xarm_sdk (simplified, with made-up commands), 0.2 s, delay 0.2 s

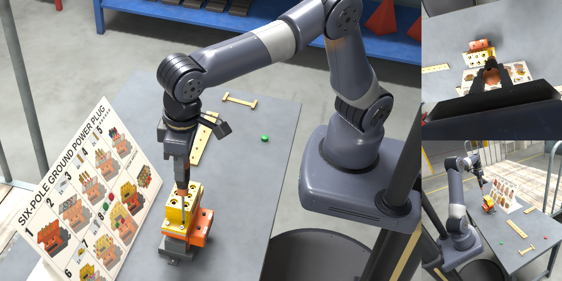R 411 395 1135, -1 0 -100, -11 99 0, 31. Base. Camera 187 1100 1893, 17 -72 -68, -96 -27 4
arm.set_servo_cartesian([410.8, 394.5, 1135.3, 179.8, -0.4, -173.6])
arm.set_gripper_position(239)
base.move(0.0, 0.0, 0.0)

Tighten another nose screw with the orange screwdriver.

arm.set_servo_cartesian([412.0, 397.2, 1134.6, 180.2, -0.1, -190.9])
arm.set_gripper_position(164)
base.move(-0.1, 0.0, 0.0)
